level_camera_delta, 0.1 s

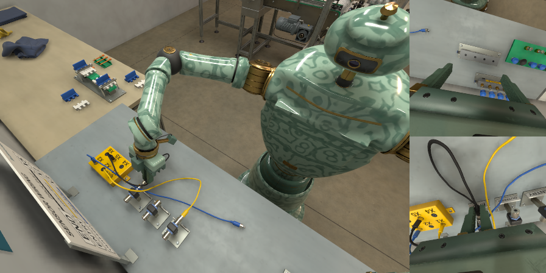R -197 596 290, -17 96 -21, 78 0 -62, 12. L 279 417 -34, 0 100 0, 79 0 -61, 110. Base. Camera 1531, -1 79 61, 100 2 0

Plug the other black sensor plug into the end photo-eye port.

R494500491498500501488 L500501499
